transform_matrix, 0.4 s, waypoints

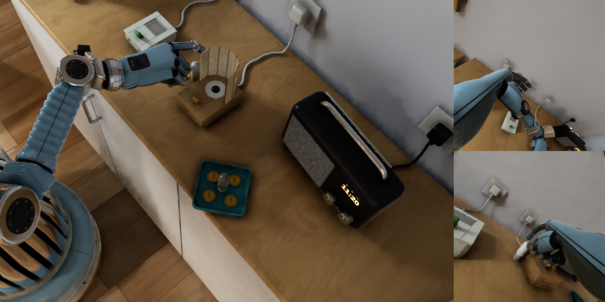R 550 -174 52, 40 -14 -91, 86 -30 42, 0, tips 22 105 114, 25 150 127, 6 62 70, -9 58 63, -21 58 56. L 507 116 351, 10 -98 -17, -92 -16 36, 108, tips 16 -23 126, 25 -155 127, 7 -155 127, -11 -156 122, -28 -156 103. Camera 182 -656 868, 34 29 -89, 75 -65 7
right matrix: 0.332 0.855 0.398 0.550 0.943 -0.303 -0.136 -0.174 0.004 0.421 -0.907 0.052; gripper: 0.000; thumb: 0.022 0.105 0.114; index: 0.025 0.150 0.127; middle: 0.006 0.062 0.070; ring: -0.009 0.058 0.063; little: -0.021 0.058 0.056
left matrix: 0.376 -0.921 0.100 0.507 -0.122 -0.157 -0.980 0.116 0.918 0.356 -0.171 0.351; gripper: 0.108; thumb: 0.016 -0.023 0.126; index: 0.025 -0.155 0.127; middle: 0.007 -0.155 0.127; ring: -0.011 -0.156 0.122; little: -0.028 -0.156 0.103

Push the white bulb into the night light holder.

right matrix: 0.331 0.855 0.398 0.550 0.944 -0.302 -0.136 -0.175 0.004 0.421 -0.907 0.035; thumb: 0.021 0.105 0.114; middle: 0.006 0.062 0.069; little: -0.020 0.058 0.057
left matrix: 0.375 -0.921 0.101 0.506 -0.122 -0.157 -0.980 0.116 0.919 0.356 -0.171 0.351
